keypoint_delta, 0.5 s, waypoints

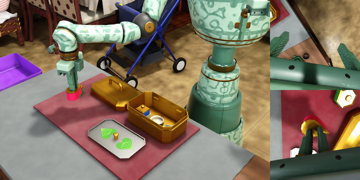R -236 630 948, 0 100 -1, 32 1 95, 12. L 387 394 866, 0 100 0, 100 0 4, 110. Base. Camera 750, 0 57 82, 100 1 0

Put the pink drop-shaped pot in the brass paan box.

R556487480516501512485500491 L500500500 B500500500
